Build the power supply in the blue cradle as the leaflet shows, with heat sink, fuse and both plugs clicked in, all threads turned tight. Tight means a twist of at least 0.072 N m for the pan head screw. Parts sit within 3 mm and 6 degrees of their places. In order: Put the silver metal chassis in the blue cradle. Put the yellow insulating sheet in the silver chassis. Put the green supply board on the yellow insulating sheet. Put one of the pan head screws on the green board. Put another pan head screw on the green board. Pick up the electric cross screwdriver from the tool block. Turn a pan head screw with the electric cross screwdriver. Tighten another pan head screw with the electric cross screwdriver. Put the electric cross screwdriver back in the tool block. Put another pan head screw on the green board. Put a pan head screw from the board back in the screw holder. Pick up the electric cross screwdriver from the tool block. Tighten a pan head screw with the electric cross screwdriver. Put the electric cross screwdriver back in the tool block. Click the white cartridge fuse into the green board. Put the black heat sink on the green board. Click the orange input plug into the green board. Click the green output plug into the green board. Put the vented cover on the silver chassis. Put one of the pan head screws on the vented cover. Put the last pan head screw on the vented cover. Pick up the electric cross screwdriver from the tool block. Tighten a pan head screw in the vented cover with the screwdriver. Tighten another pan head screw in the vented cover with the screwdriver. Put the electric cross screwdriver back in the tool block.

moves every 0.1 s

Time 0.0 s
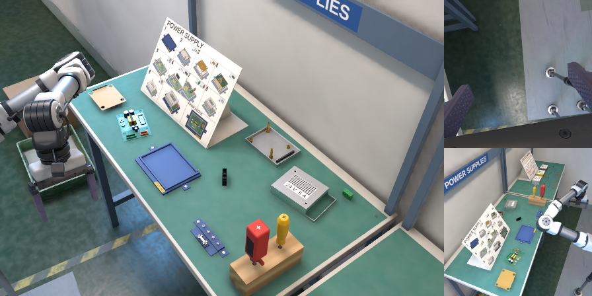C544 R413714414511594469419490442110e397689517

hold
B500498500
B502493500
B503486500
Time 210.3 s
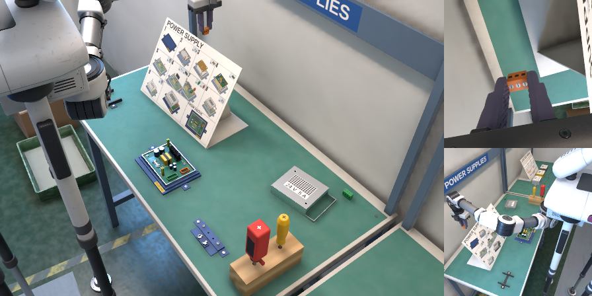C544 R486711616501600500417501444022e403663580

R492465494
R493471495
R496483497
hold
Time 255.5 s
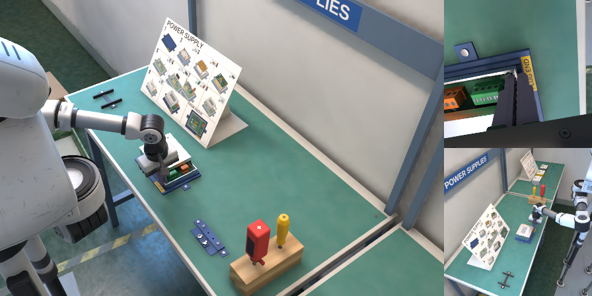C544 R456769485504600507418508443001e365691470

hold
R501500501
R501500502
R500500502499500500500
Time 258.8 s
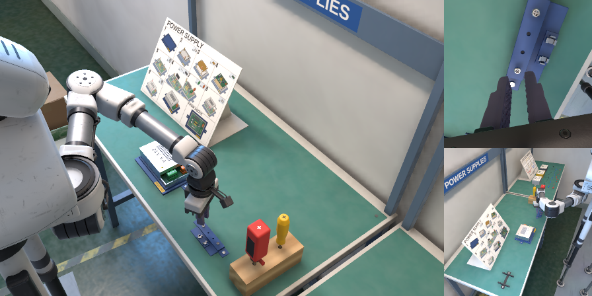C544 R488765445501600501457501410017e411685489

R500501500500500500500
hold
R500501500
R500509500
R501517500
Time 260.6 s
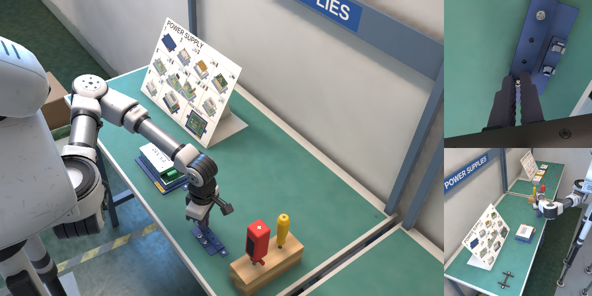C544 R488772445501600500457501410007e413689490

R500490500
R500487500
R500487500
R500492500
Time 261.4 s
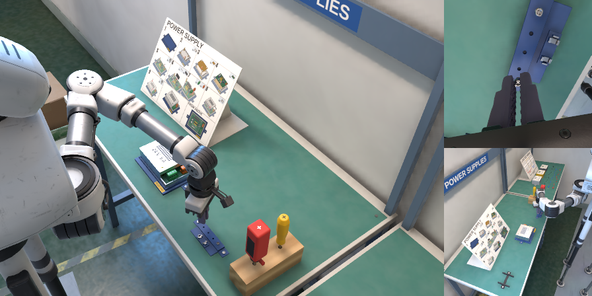C544 R488763446501600501459501409007e411685489

R490474525500492500500
R485480537500487500500
R482486545499484500500
R481491548500483500500e462500488
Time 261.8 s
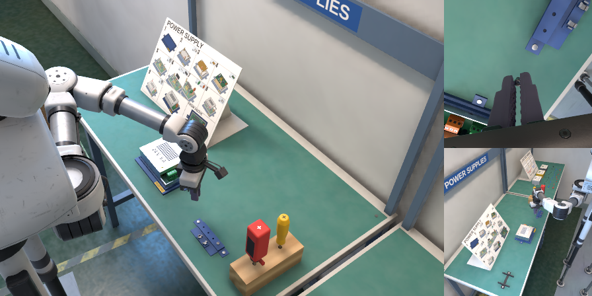C544 R482756462501600500476500403007e397680485

R481494548500482501500e468501489
R481495547500482501500
R482495545500482501500
R483495543501482500500
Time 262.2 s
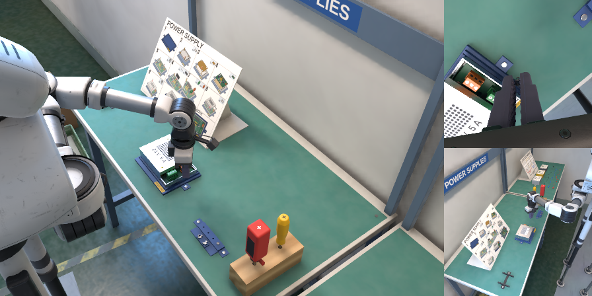C544 R474753481500600500502500400007e385680481

R483495543501481500500
R483495544501481500500
R483495545500482500500
R482495546500482500500
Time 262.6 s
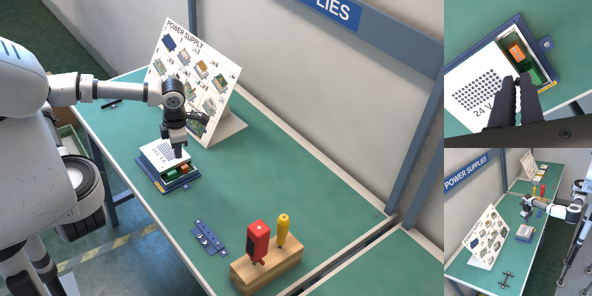C544 R467751499500600500528500404007e380679478

R481494548501482500500
R482495548501483500500
R482500548501484500500
R484507545500485500500
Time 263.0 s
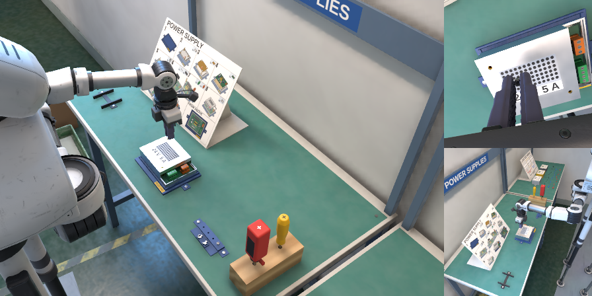C544 R459750519500600500550500414007e379680477

R488515533501490500500
R494520518501495500500
R498515507501498500500
hold
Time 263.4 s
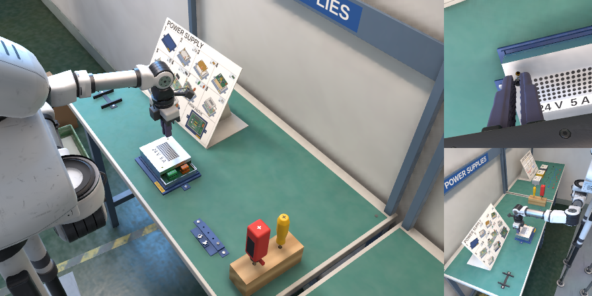C544 R457757526500600501557500418007e380684479

R500501500
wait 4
R501502500
R501504500
R501506500
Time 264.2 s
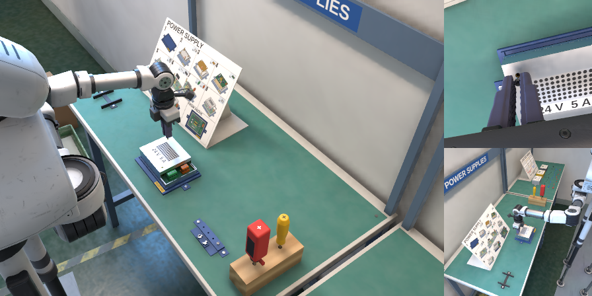C544 R457757526500600501557500418007e380684479

R500505500
R500505500
R500505500
R500506500
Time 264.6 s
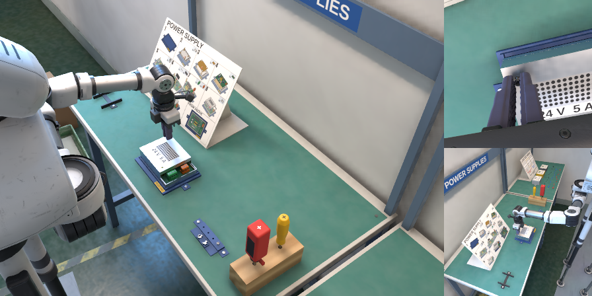C544 R457760526501600501557500418007e380685479

R500504500
hold
R500500500
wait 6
R499501500
hold
R499502501
R500502501
R501502501
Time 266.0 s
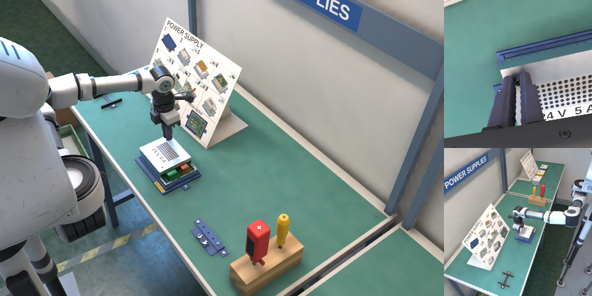C544 R457760526500600501557500418007e380686479

R501502500
R501502499
R500502499
R499502500
hold
R500502501
hold
R501501500
hold
R500502500
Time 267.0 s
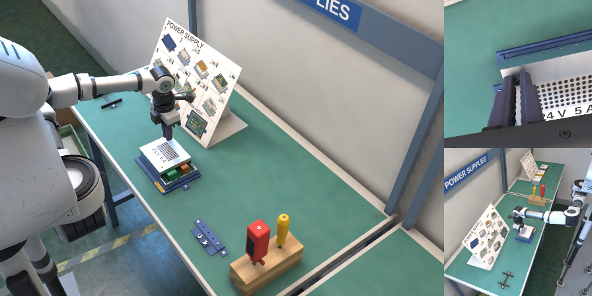C544 R457760526500600501557500418007e380685479

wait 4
R500502501
R500501502500499501500
hold
R501502501
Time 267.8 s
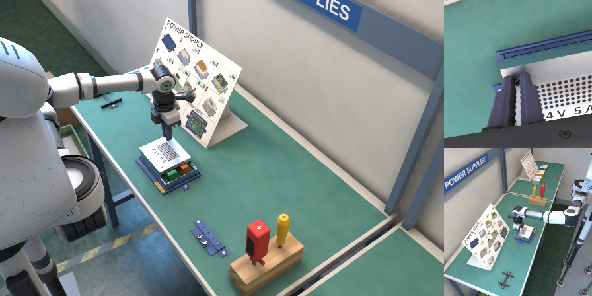C544 R457760526500600500558501418007e381685479

R501502500
R500502499
R499501499
R499502501
hold
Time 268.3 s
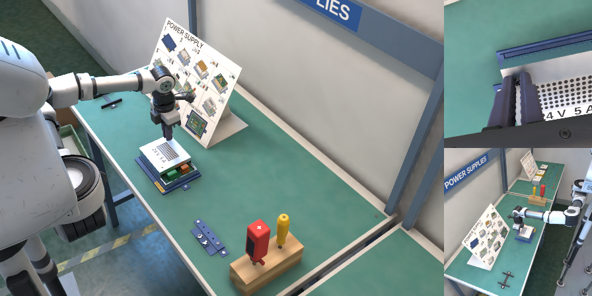C544 R457760526500600501558501418007e381685479

R500501502
R501501501
R501502500500500500500
hold
R500502500
R499501500
R500501501
R500502501
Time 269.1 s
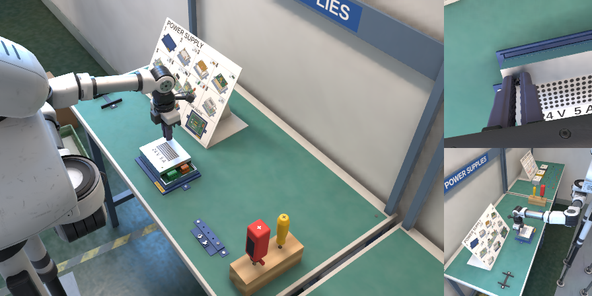C544 R457760526500600500558500418007e381685479

hold
hold
hold
R500500500500500500510
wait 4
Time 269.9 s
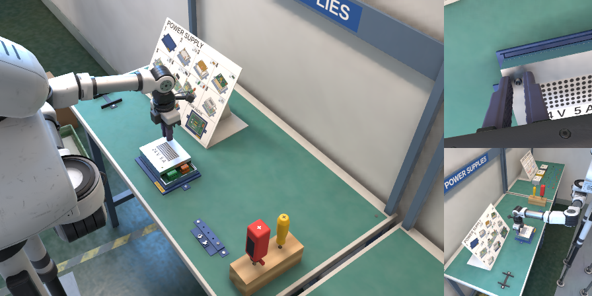C544 R457760526500600500558500418017e381685479

hold
R500496500
R501484500
R503474495
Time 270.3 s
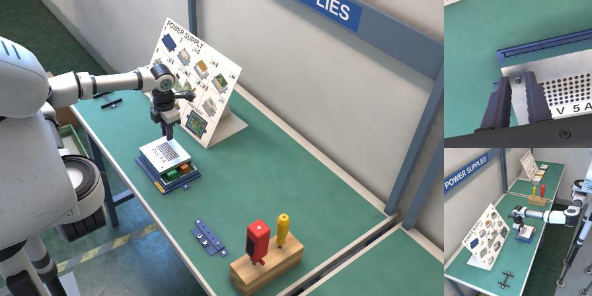C544 R457758526500600500558500418017e381684479

R507472483500498500500
R512477470500495500500
R518487458500494500500
R522497451500493500500
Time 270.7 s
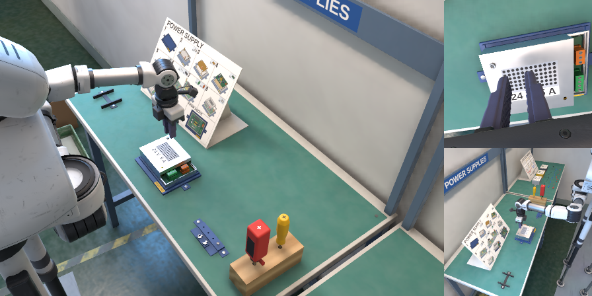C544 R462748515500600501562501422017e380677477

R523503447500492500500
R523505447499492500500
R522505447499492500500
R522505447499491500500
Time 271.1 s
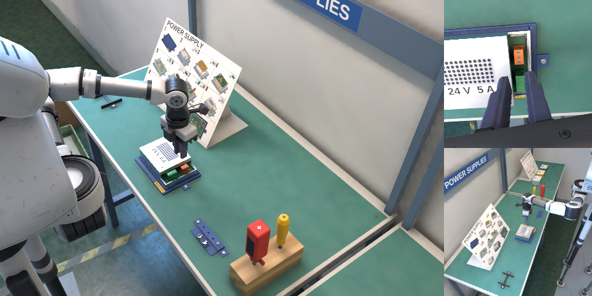C544 R471750493500600501570501429017e383674478

R522505447500490500500
R522505447500490500500e523499510
R523505448500491500500e527499511
R523505448499491499500
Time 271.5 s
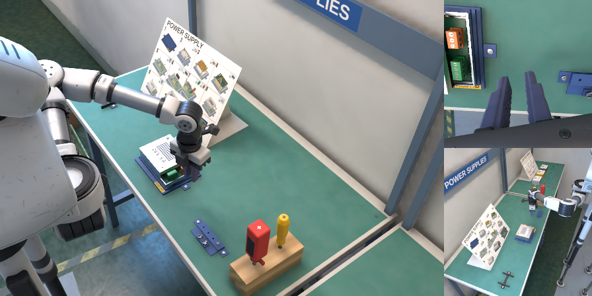C544 R480752471500600501579501439017e393672482

R523505448499491499500
R523505448499492500500
R524505448500493500500
R523507448500493500500
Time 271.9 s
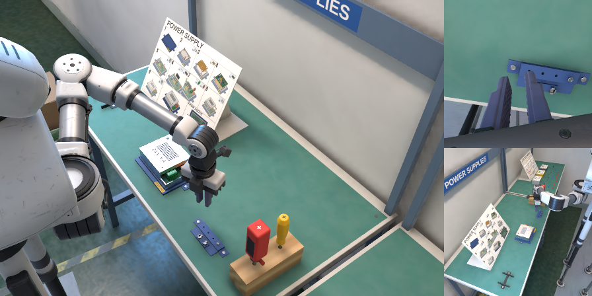C544 R490754450500600500586500449017e411671486

R523512449500493499500
R520518456499494499500
R514524470499496499500
R507523484500497500500
